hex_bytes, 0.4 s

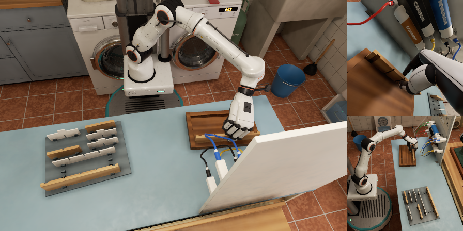R 285 854 469, -33 94 -12, 6 -10 -99, 9, tips 21 45 176, 22 89 178, 9 61 100, -14 57 92, -30 55 84. Camera 1733, 4 84 55, 100 -5 0

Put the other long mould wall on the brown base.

7D780B78B800800800EF78008008008008008007F68088357FE7FE8157FB80C80D
